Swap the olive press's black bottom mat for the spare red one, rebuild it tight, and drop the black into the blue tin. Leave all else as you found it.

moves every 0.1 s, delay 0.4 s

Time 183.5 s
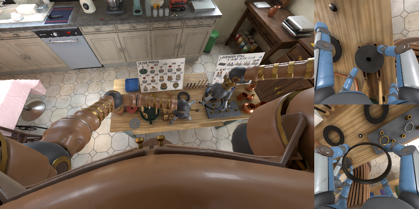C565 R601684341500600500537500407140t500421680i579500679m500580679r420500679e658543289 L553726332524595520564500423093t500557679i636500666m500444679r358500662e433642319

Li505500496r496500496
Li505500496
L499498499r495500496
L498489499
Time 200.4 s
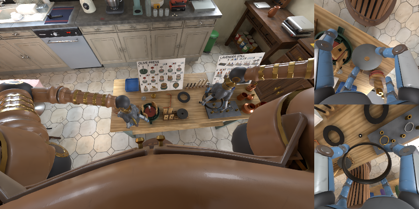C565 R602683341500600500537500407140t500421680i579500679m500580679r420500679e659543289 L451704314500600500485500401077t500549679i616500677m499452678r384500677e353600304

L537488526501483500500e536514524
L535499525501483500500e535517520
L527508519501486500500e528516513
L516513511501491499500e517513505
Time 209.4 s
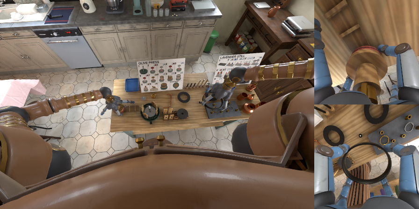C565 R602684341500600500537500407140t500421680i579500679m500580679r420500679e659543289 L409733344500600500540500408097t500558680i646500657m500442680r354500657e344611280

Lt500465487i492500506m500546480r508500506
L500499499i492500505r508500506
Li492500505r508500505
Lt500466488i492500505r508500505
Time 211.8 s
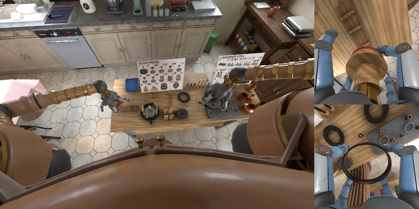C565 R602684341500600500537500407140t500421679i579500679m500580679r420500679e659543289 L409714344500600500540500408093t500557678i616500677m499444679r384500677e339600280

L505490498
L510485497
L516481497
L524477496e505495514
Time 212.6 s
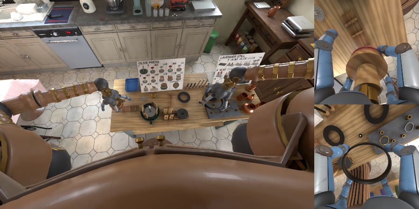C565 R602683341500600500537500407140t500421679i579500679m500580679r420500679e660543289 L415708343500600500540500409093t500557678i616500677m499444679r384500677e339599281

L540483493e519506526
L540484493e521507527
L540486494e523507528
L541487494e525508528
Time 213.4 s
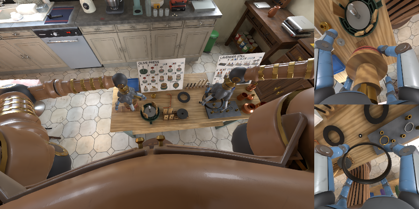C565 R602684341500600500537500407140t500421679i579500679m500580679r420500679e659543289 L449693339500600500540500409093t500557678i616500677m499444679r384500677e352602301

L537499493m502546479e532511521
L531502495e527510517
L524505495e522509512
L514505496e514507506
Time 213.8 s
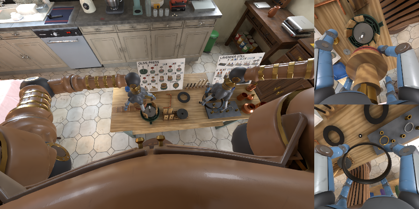C565 R602684341500600500537500407140t500421679i579500679m500580679r420500679e659543289 L467689337500600500540500409093t500557678i616500677m499444679r384500677e365606313

L506504498e507504502
L501502499e503502500
Le501501500
hold
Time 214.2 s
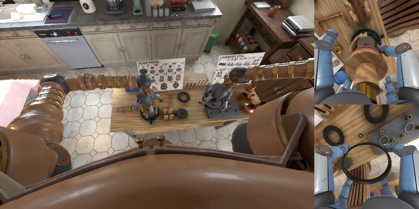C565 R601684341500600500537500407140t500421679i579500679m500580679r420500679e659543289 L480691335500600499540500408093t500557678i616500677m501444679r384500677e377610321

hold
L500499499
L499502499
L499505498
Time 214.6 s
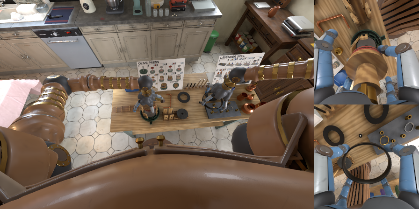C565 R602684341500600500537500407140t500421679i579500679m500580679r420500679e659543289 L481693335500600500540500408093t500557678i616500677m501444679r384500677e379612321

L499506498m499546479
L499507499
L499509500
L499512499e502504499
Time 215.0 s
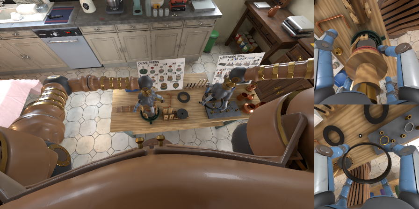C565 R602684341500600500537500407140t500421679i579500679m500580679r420500679e659543289 L481694335500600500540500408093t500557678i616500677m501444679r384500677e379612321

L499514498e502504499
L499514498e502506498
L499515499e502507497
L499515499e503507497
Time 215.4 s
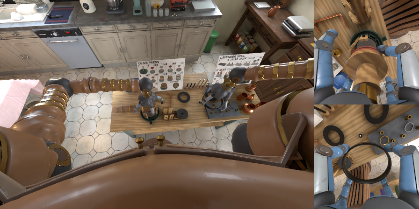C565 R602684341500600500537500407140t500421679i579500679m500580679r420500679e659543289 L481699335500600500540500409093t500557678i616500677m499444679r384500677e379615320

L499515499e503506498
L499515499m502546479e503506498
L499515498e503507497
L499514499e503506498
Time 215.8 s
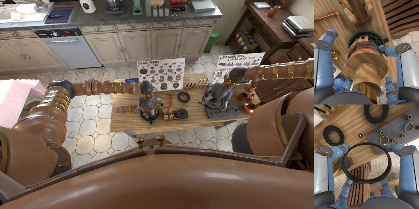C565 R602684341500600500537500407140t500421679i579500679m500580679r420500679e659543289 L481706335500600500540500408093t500557678i616500677m499444679r384500677e380617319

L499512499e503505498
L499511499e503505498
L499510499e503505498
L500510498e503505499
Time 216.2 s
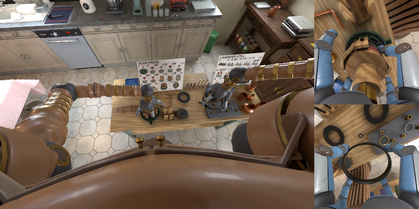C565 R602684341500600500537500407140t500421679i579500679m500580679r420500679e659543289 L481714335500600500540500408093t500557678i616500677m500444679r384500677e381621317

L499509499e503504499
L499507499e502503499
L499504499e502502500
Le501501501
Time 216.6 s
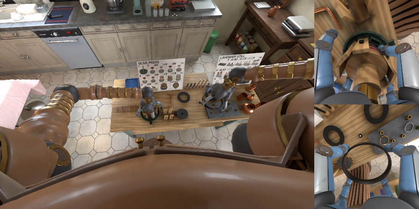C565 R602684341500600500537500407140t500421679i579500679m500580679r420500679e659543289 L481720335500600500540500408093t500557678i616500677m500444679r384500677e382623316

hold
hold
hold
L499498499
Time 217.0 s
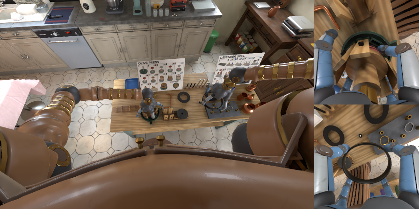C565 R602684341500600500537500407140t500421679i579500679m500580679r420500679e659543289 L481723335500600500540500408093t500557678i616500677m500444679r384500677e383624316

hold
hold
hold
L499498499
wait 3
L499500499t500476493m500534488
Lt500493499m500511498
Lt500501500m500499500
Lt500501500m500499500
Lt500501499m500498500
Lt500501499m500498500
Lt500505500i507500497m500493500r493500497
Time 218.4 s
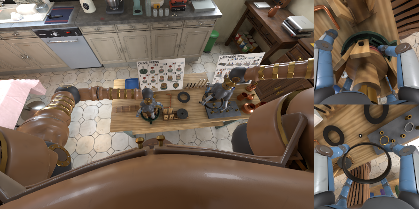C565 R602683341500600500537500407140t500421679i579500679m500580679r420500679e659543289 L481723335500600500540500408094t500558679i616500677m500444679r384500677e383624316

Lt500509500i516500491m500488500r483500491
Lt500506501i517500491m500491500r479500487
Lt500503500i516500490r481500487
Li513500491m500499500r488500491
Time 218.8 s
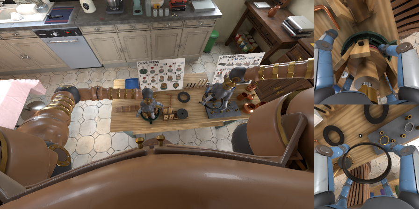C565 R602683341500600500537500407140t500421679i579500679m500580679r420500679e659543289 L481723335500600500540500408099t500560678i616500677m500442679r384500677e383624316

Li512500491r491500493
Li509500493
Lr497500497
hold
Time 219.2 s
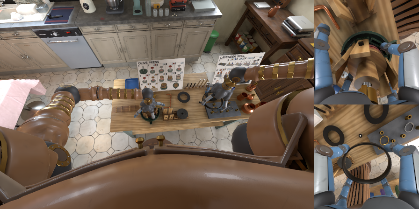C565 R602683341500600500537500407140t500421679i579500679m500580679r420500679e659543289 L481723335500600500540500408116t500568679i633500667m500432679r364500666e383624316

L499498499r498500498
L499492498r495500496
L500485498
L500473499r497500497
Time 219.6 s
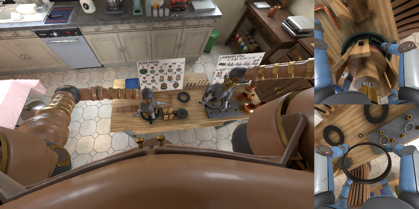C565 R602683341500600500537500407140t500421679i579500679m500580679r420500679e659543289 L481723335500600500540500408116t500568679i646500658m500432679r356500659e383624316

L499464500e495485508
L499460499e495482509
L499460499e496482509
L499461498e497484508
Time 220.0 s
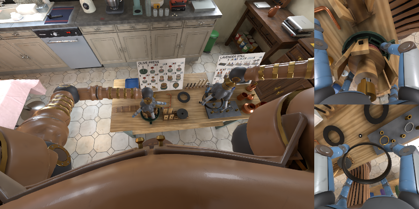C565 R602683341500600500537500407140t500421679i579500679m500580679r420500679e659543289 L481719335500600500540500408116t500568679i646500658m500432679r354500658e382623316

L499463498e498485508
L500470499e500488507
L500480500500499500500e501492505
L499491499
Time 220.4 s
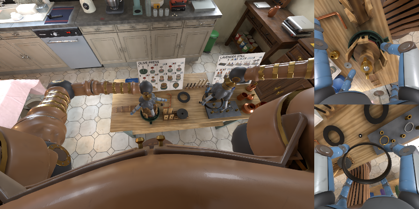C565 R602683341500600500537500407140t500421679i579500679m500580679r420500679e659543289 L481703335500600500540500409116t500568679i646500658m500432679r354500657e379616319

L499497499
hold
hold
Lr501500501
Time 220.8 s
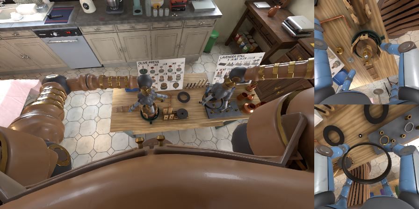C565 R602683341500600500537500407140t500421679i579500679m500580679r420500679e659543289 L481690335500600500541500409116t500568679i646500658m500432679r354500657e378611321

Lt500507502i494500504m500493501r506500505
Lt500518503i483500512m500479503r518500513
Lt500531502i472500517m500468501r529500518
Lt500531499i472500515m500467498r529500516
Lt500522497i480500510m500478497r520500510
Lt500511498
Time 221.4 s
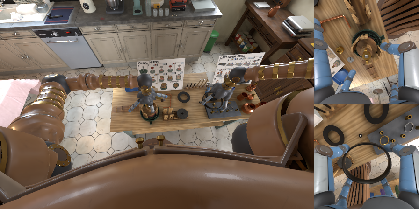C565 R602683341500600500537500407140t500421679i579500679m500580679r420500679e659543289 L481689335500600500541500409119t500569679i644500659m500431679r355500658e378611322

Lt500505499
hold
hold
L500496499500502500500t500495500i496500500m500503500r504500500
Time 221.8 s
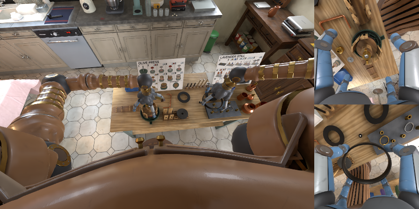C565 R602683341500600500537500407140t500421679i579500679m500580679r420500679e659543289 L481689335500600500541500409191t500605680i614500677m500394680r386500677e378611322

L502493499500505500500t500490500i491500500m500509500r509500500
L506491498500507500500t500489500i488500500m500512500r511500500
L509491498500508500500t500491500i489500500m500511500r511500500
L512492499500509500500t500493500i489500500m500511500r511500500
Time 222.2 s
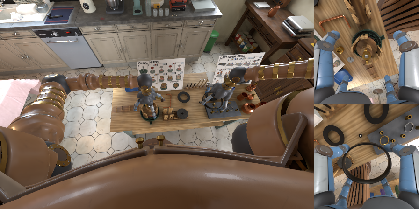C565 R602683341500600500537500407140t500421679i579500679m500580679r420500679e659543289 L481689335500600500541500409195t500610679i610500679m500391679r390500679e378611322

L514495499500510500500t500495500i489500500m500511500r510500500
L515498499500510500500t500495500i489500500m500511500r510500500
L515499499500509500500t500494500i489500500m500511500r511500500e517496511
L515500499500509500500t500493500i489500500m500511500r511500500e516495511
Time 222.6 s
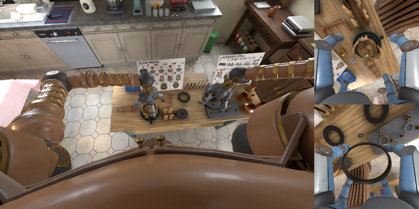C565 R602683341500600500537500407140t500421679i579500679m500580679r420500679e659543289 L484686335500600500532500405175t500598679i597500679m500403679r402500679e381608325

L516501499501509499500t500492500i489500500m500511500r511500500e516496510
L515502499501509499500t500491500i489500500m500511500r511500500
L514503499500510500500t500491500i488500500m500512500r511500500
L515503499500510500500t500491500i488500500m500512500r512500500
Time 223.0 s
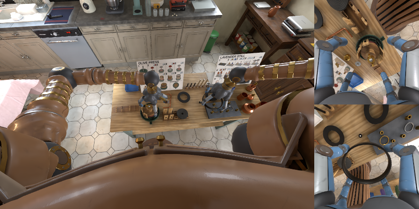C565 R602683341500600500537500407140t500421679i579500679m500580679r420500679e659543289 L491685335500600500517500402154t500590679i584500679m500416679r415500679e387607329

L515503499500509499500t500491500i488500500m500512500r512500500
L515504498500509499500t500491500i488500500m500512500r512500500
L514505499500509500500t500489500i488500500m500512500r512500500
L514505499500509500500t500488500i487500500m500513500r513500500
